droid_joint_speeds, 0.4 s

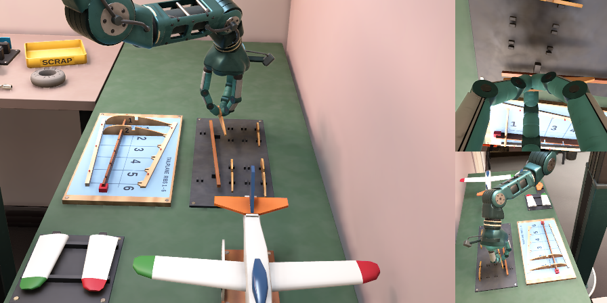R joints -51 18 70 23 -57 146, 331 379 67, -7 -1 -100, -19 -98 3, 0, tips 0 -6 151, 6 3 152, -9 5 153. Torso joints 834. Base. Camera 506 -755 598, -12 87 -49, 99 16 4

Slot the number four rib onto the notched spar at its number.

[0.02, -0.27, 0.39, 0.33, -0.45, -0.65, 0.82, 0.000, 0.000, 0.000, 0.000, 0.000, 0.000, 0.000, 0.000, 0.000, 0.000, 0.000, 0.000, 0.000]
